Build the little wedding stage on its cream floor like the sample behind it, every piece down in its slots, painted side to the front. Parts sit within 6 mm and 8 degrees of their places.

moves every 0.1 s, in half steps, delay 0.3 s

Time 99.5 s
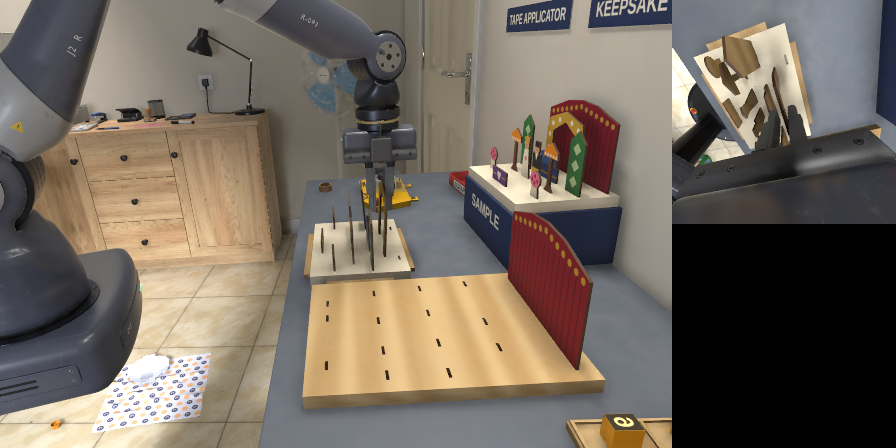C522 R514566423500600498600500501014e449460395

R508418486
R517432470
R533462450
R547486431
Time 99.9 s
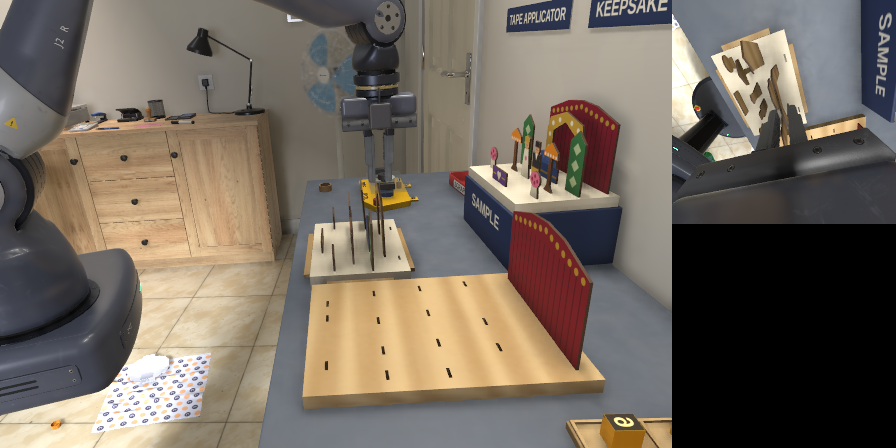C522 R514551422500600499600500501014e445456393

R559498417
R561500411
R563500406
R565500406
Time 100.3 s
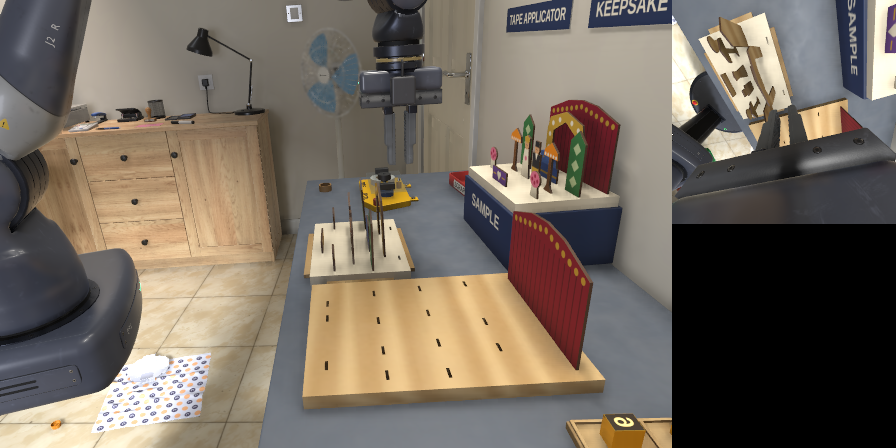C522 R522544411500600499600500501014e446455388

R562500409
R562500409
R563502411
R560506414
